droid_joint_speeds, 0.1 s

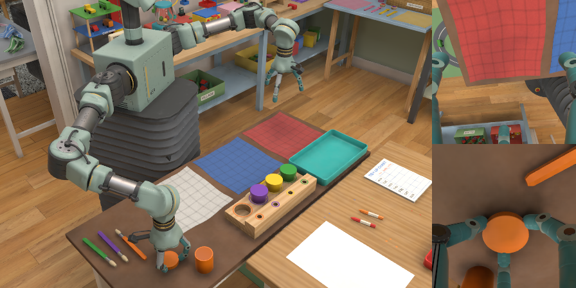R joints 91 77 -106 88 -116 88 67, 418 -550 14, 0 0 -100, -14 99 0, 52, tips 0 -32 146, 31 18 146, -30 17 146. L joints 105 42 -95 93 -117 116 -77, 517 231 204, 0 0 -100, 0 -100 0, 142, tips 0 82 147, 71 -41 147, -71 -41 147. Torso joints 260. Base. Camera 869 -1229 1009, -32 74 -59, 92 39 -1

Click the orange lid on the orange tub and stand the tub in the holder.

[0.25, 0.06, 0.06, 0.09, -0.14, 0.40, -0.15, 0.74, 0.000, 0.000, 0.000, 0.000, 0.000, 0.000, 0.000, 0.000, 0.000, 0.00, 0.01, 0.00, 0.01, 0.00, 0.00, 0.00, 0.00, 0.000, 0.000, 0.000, 0.000, 0.000, 0.000, 0.000, 0.000, 0.000, 0.000, 0.000, 0.000, 0.00]
